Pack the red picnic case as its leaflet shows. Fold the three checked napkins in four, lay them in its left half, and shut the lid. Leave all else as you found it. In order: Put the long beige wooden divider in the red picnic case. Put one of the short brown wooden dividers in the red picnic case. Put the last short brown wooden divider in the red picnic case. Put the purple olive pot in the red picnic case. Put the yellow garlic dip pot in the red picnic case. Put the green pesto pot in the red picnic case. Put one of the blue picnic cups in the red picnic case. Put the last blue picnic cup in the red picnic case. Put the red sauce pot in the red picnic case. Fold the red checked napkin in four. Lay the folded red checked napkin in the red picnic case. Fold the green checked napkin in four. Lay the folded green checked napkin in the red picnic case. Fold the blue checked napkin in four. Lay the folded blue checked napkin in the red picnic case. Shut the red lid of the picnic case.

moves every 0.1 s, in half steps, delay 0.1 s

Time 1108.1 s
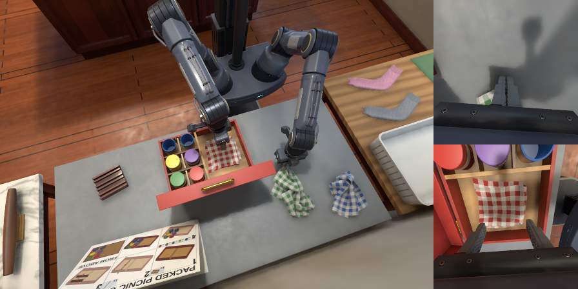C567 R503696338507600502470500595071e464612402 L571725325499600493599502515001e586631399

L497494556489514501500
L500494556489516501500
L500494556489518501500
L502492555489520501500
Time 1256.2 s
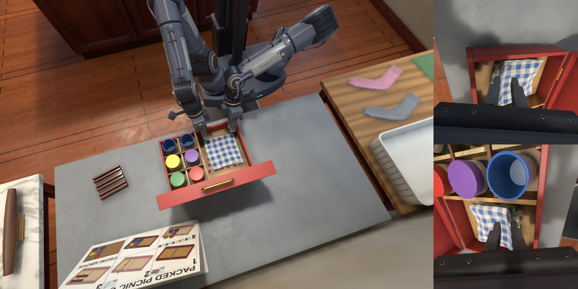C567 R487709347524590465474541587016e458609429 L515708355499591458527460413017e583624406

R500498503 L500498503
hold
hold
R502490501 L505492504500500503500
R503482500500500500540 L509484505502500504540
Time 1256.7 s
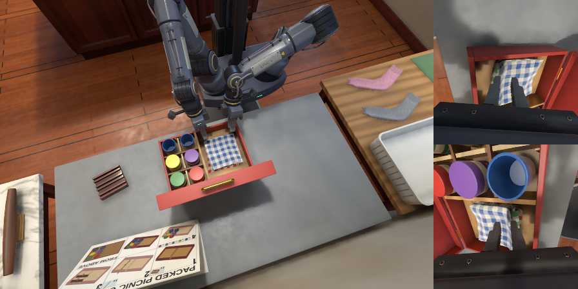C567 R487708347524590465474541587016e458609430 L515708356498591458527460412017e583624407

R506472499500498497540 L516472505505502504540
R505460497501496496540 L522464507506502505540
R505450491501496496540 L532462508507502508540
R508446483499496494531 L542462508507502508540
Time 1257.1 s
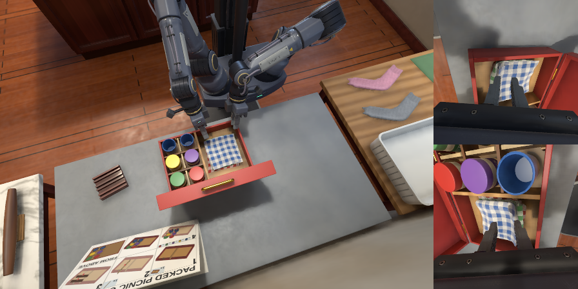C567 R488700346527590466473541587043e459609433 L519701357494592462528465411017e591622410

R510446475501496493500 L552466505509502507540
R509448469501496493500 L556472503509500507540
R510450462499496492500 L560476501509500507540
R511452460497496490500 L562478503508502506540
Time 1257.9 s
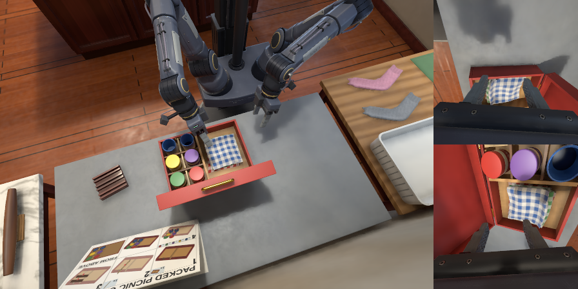C567 R492679329540586468473545585060e457610424 L544690357483595473529479407076e613620423

R508460463499498492500 L534488502506500502500
R508466471498498493500 L522492502504500501500
R505476481498498496500 L509496502
R503484490
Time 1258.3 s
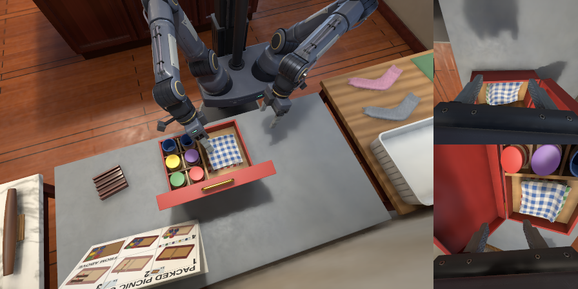C567 R493672322545584468473547584060e457611418 L549689357482595477529482406080e615621425

R502490497500500497500 L500498503
hold
R499498502
hold
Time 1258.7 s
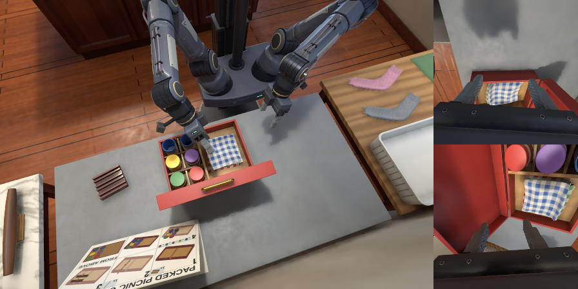C567 R494671322546583468474547584060e456611418 L549689357482596477529482406080e615621425

hold
hold
R502492497499500502500
R502482491498500503464
R502470481498502503500
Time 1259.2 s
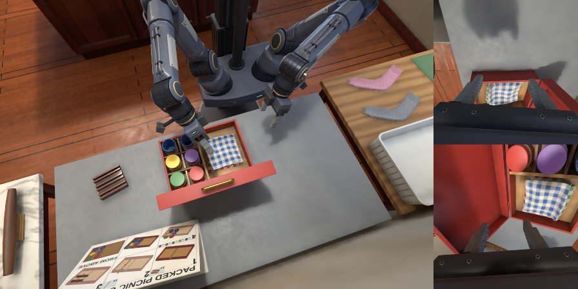C567 R494669320545583467474547584060e456611417 L549689357482596477529482406080e615621425

R504460472496502502500
R504448465495502503500
R504440460493504505500
R506438457493504505500
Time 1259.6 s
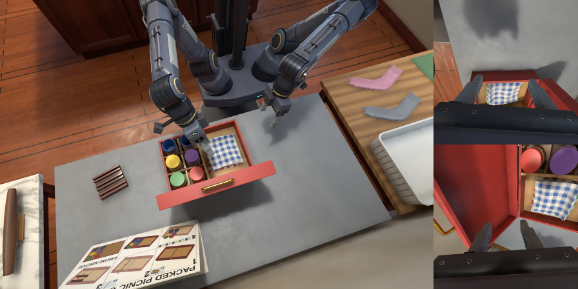C567 R494659313542583464474549583036e457612412 L549689357482596476529482406080e615621425

R506440457493504505500
R506446457496504505500
R506454457496504505500
R507466455495502503500
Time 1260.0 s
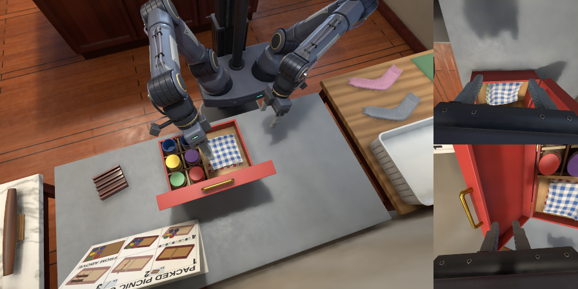C567 R495648303538584460474551582024e459614402 L549689357482596476529482406080e615621425

R507476455496502502500
R509484453496502502500e509522446
R509490456
R508492461497502500500
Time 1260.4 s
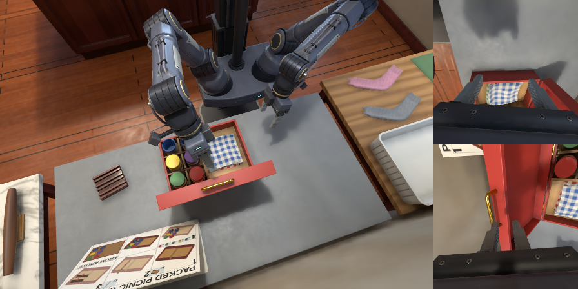C567 R497644293536583458474552581024e461618391 L549689357482596476529482406080e615621425

R508490468
R506492477499500502500
R503496487499500502500
R502498494
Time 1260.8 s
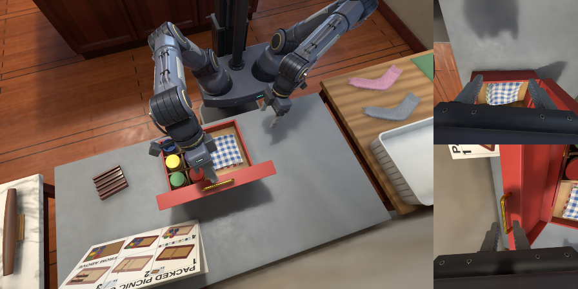C567 R498643287535583457474553581024e464621385 L549689357482596476529482406080e615621425

hold
hold
R503500502
R503502500499500502497
R504506498
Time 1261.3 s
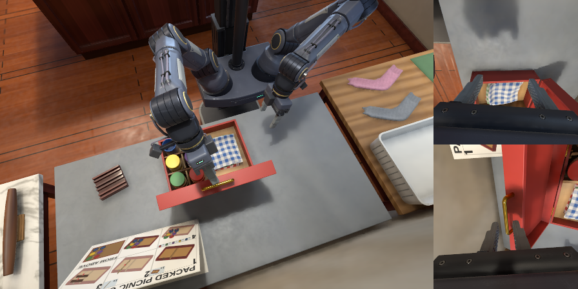C567 R498644286535583457474553581024e464621385 L549689357482596477529482406080e615621425

R505512497
R507516495
R508516493
R509518492
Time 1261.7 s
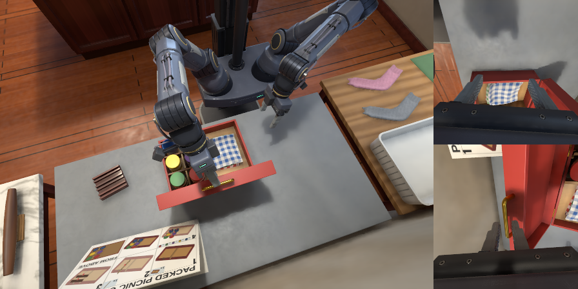C567 R500647285535583456474553581021e464621384 L549689357482596477529482406080e615621425

R509518492
R508514493498502499500
R505510497
R504508498
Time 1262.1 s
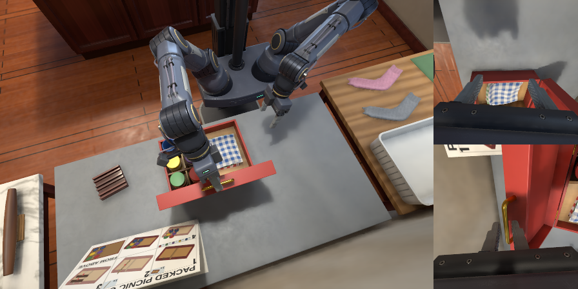C567 R501651283535583456475554581021e464622383 L549689357482596477529482406080e615621425

R503504500
R502502501
hold
hold
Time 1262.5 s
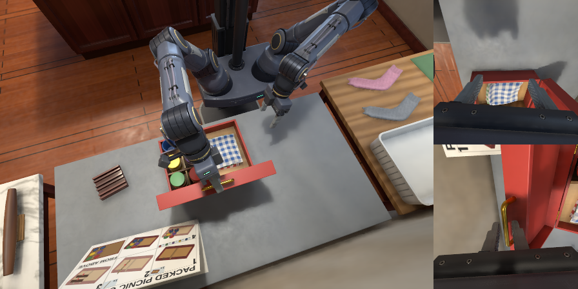C567 R502652282535583456475554581021e464622383 L549689357482596477529482406080e615621425

hold
R500496503500500500497
hold
R503498502
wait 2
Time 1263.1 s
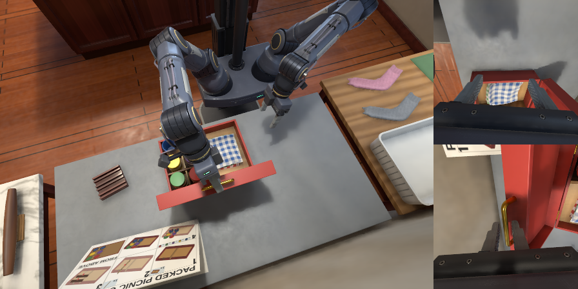C567 R502651282535583456475554581018e465622382 L549689357482596477529482406080e615621425

R500498503500500500497
hold
R500498503500500500497
hold
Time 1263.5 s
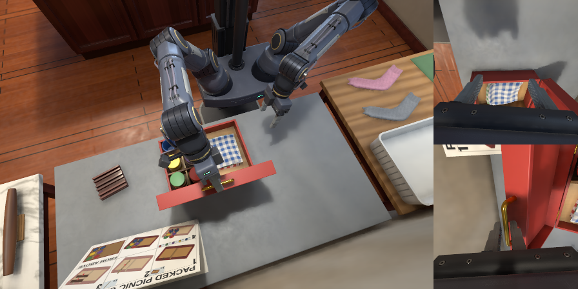C567 R502651282535583456475553581012e465622382 L549689357482596477529482406080e615621425

R500498503500500500497
hold
R502498501500500500497
hold
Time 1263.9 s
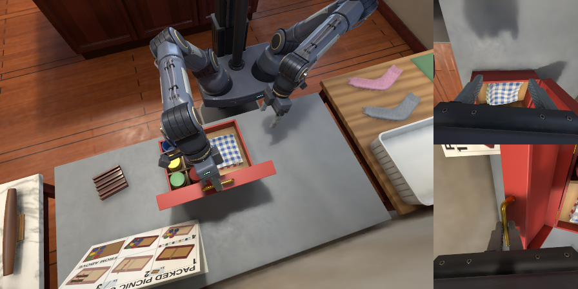C567 R502652282535583456475553581009e465622382 L549689357482596477529482406080e615621425

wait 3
R499496504
R498496509
R495494516500498500500
R493492525
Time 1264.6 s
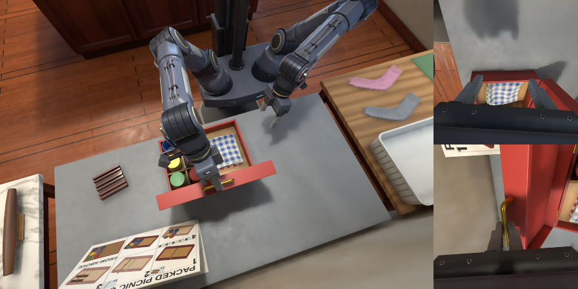C567 R501651283535583456475553581009e464622384 L549689357482596477529482406080e615621425

R490490535
R488490541502498501500
R486492547
R485494552503500502500
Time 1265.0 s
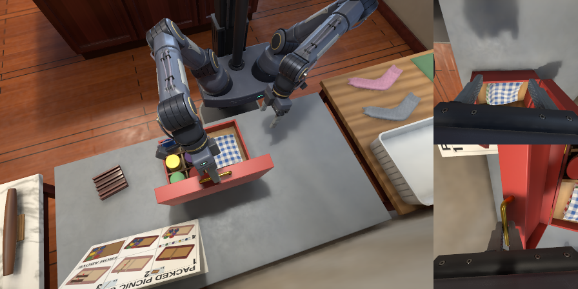C567 R499650290536583457475553581009e461618391 L549689357482596477529482406080e615621425

R483496558
R481500559503498502500
R482502562503498502500
R480506561503500502500
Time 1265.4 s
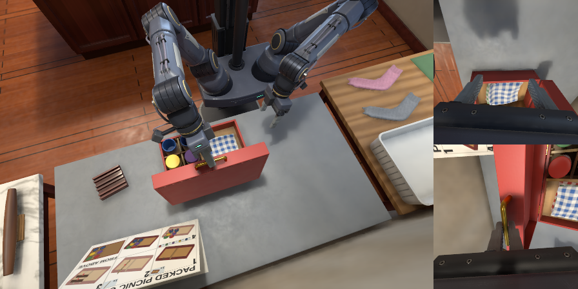C567 R496649302535584459475551582009e458614403 L549689357482596477529482406080e615621425

R482508562503500502500
R481510559
R481514559503498502500
R481516559505500504500
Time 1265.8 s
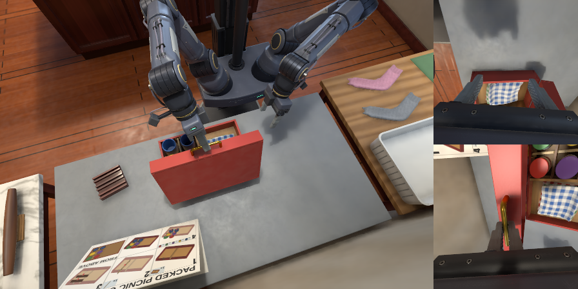C567 R492651314535585460474550583009e457611416 L549689357482596477529482406080e615621425

R481520559
R483522558503500502500
R482524555
R482526555503498502500
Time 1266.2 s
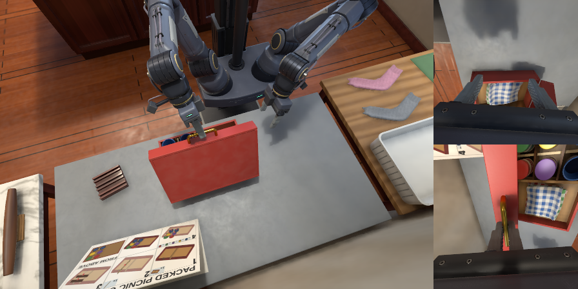C567 R488656327534586462474548584009e457610428 L549689357482596477529482406080e615621425

R484530553
R482532552504500501500
R483534550
R484536546503500502500
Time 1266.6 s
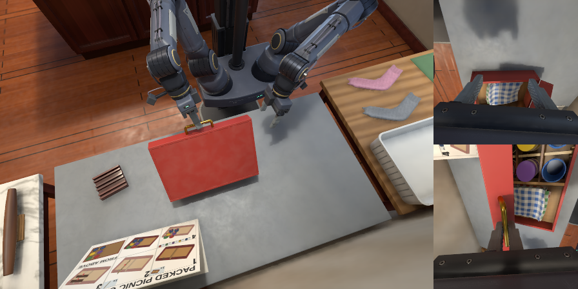C567 R484663338534587464473546585009e458610438 L549689357482596477529482406080e615621425

R485538544
R485542544503500502500
R485544542
R486544540504500501500
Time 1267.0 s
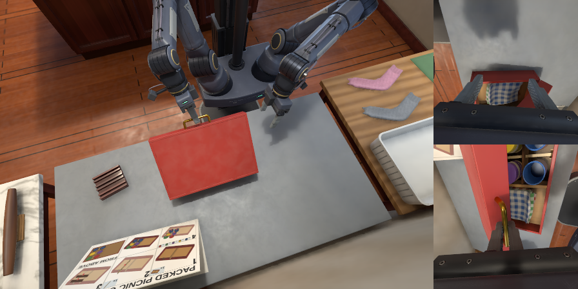C567 R481672347533588465473544586009e459611446 L549689357482596477529482406080e615621425

R487546536
R488548534
R489546530502502501500
R489544527503500502500
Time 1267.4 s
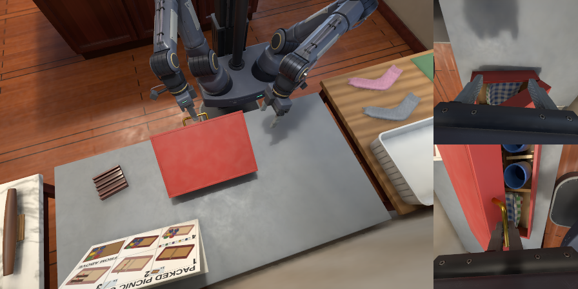C567 R479683355532588466473543586009e460612451 L549689357482596477529482406080e615621425

R491544524504500501500e509496502
R492540519
R492536517
R494532513502502501500
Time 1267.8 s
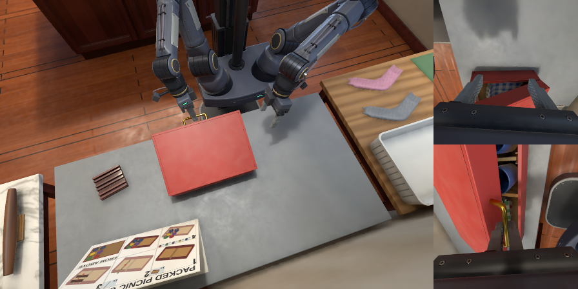C567 R478692359532589468472541587009e461612451 L549689357482595476529482406080e615621425

R494530511
R495526509502500501500
R495524509
R497522508503500500500
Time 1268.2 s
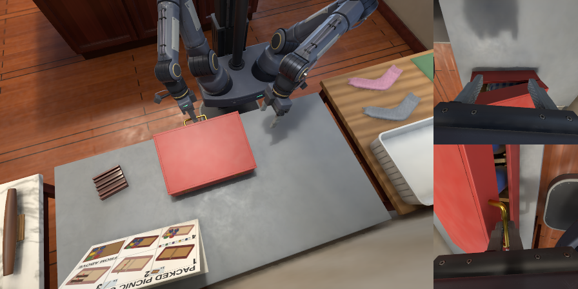C567 R477699361531590469472540587009e461611450 L549689357482595477529482406080e615621425

R495518506
R496514505
R498510503
R498504503
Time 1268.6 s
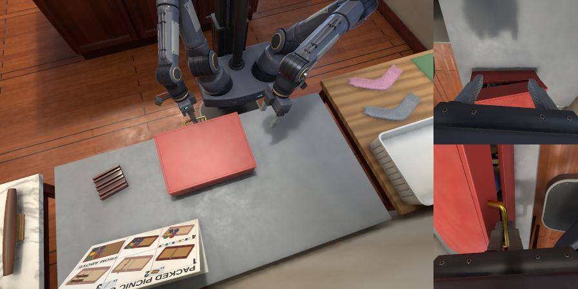C567 R477704363532590470472539588009e460611448 L549689357482595477529482406080e615621425

hold
R497498500502502501500
hold
hold
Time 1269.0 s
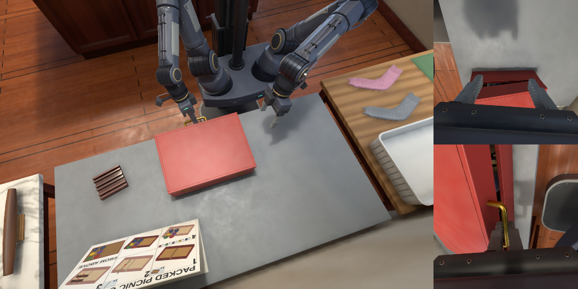C567 R476704363531590470472539588009e460611447 L549689357482595477529482406080e615621425

hold
R499498502
R499500502
R498504503
R498506503
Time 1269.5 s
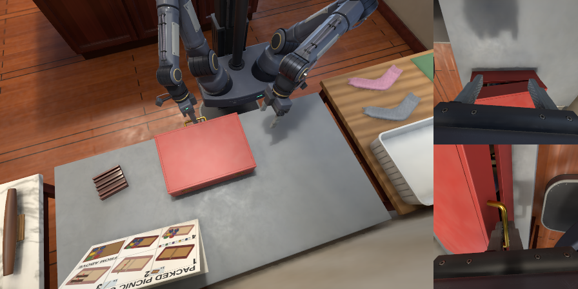C567 R476705363531590470472539588009e460611447 L549689357482596477529482406080e615621425

R496506505
R499506504
R499506504
R499506504
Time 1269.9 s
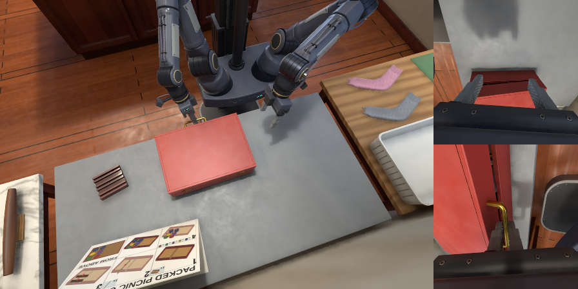C567 R476707363531590470472539588009e460611446 L549689357482596477529482406080e615621425

R499506504501502498500
R499506504
R499506504
R499508504
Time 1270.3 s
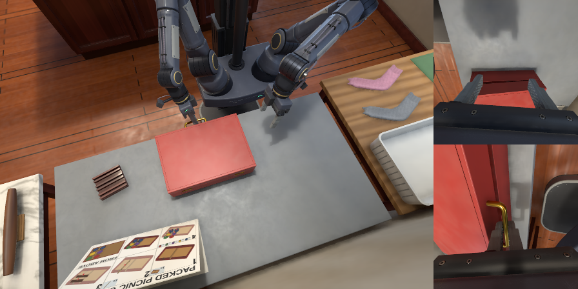C567 R476709363531590470472539588009e460611445 L549689357482596477529482406080e615621425

R499508504
R498506503
R498506503
R498506503
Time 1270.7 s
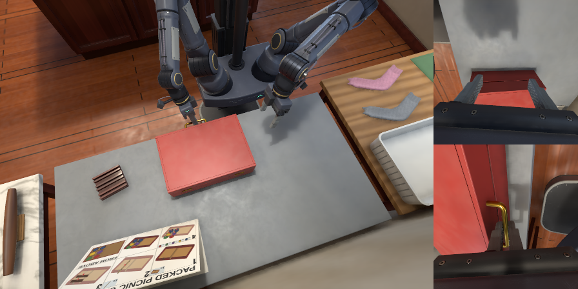C567 R476711364531590470472539588009e460610443 L549689357482595477529482406080e615621425

R498506503
R499498502500500500500
hold
hold
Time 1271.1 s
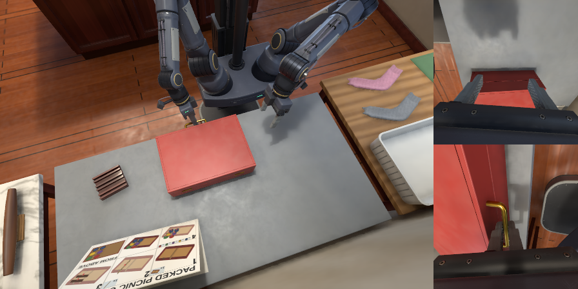C567 R476711364531590470472539588009e459610443 L549689357482596477529482406080e615621425

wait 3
R499498502500502500508
hold
R498498503
hold
hold
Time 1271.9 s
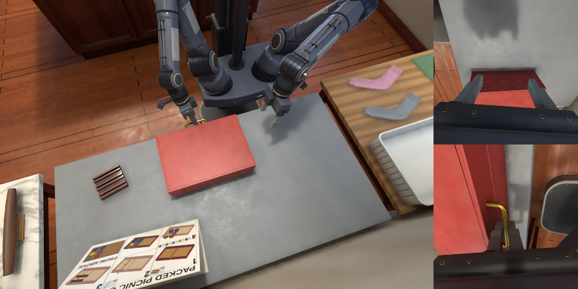C567 R476711364531590470472539588017e459610444 L549689357482596477529482406080e615621425

hold
R502500501
hold
hold
hold
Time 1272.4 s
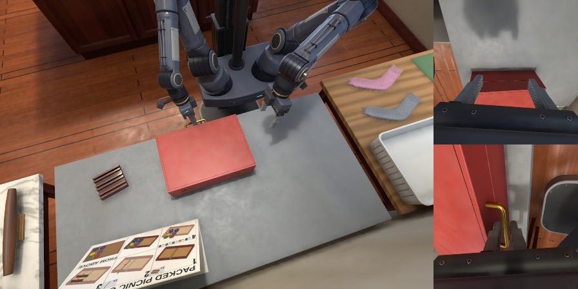C567 R476711364531590470473539588017e459610443 L549689357482596477529482406080e615621425

hold
R499494504
R498490506
R495482506
R493476509
R490470513
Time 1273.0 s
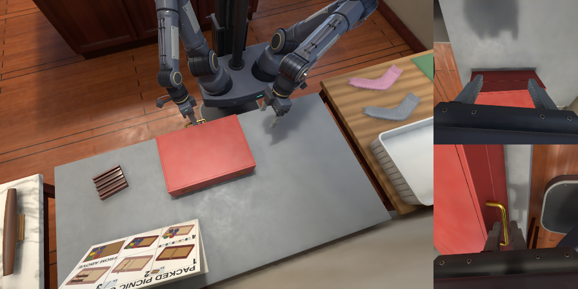C567 R475709365531590470473539588017e460611447 L549689357482596477529482406080e615621425

R490466513500500500540
R488460509503500500540
R486456504503500500540
R486448502504500501540
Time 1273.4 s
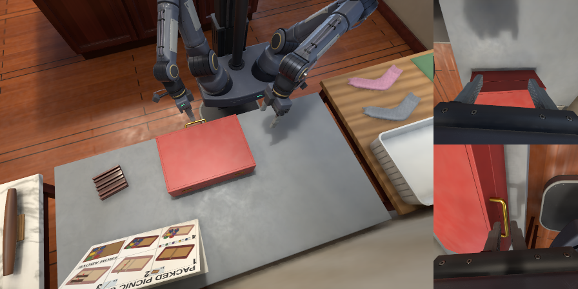C567 R472701366531590471473538588017e462612454 L549689357482596477529482406080e615621425

R485440496504500501540
R483436492506500502540
R485434490506502502535
R486436492506502502500
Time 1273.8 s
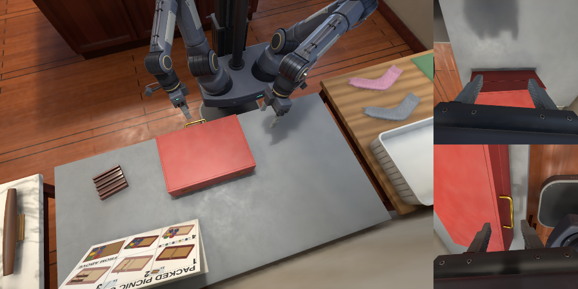C567 R469688365530592474473534590057e462613455 L549689357482596477529482406080e615621425

R486440492504500501500e504494488
R488450493504500501500
R491464495
R496478499503500500500
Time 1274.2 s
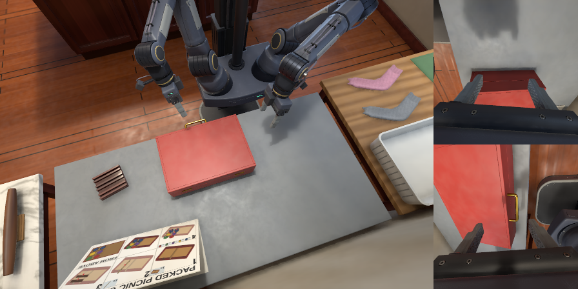C567 R466677363528593477473531591080e463612453 L549689357482596477529482406080e615621425

hold
hold
hold
hold
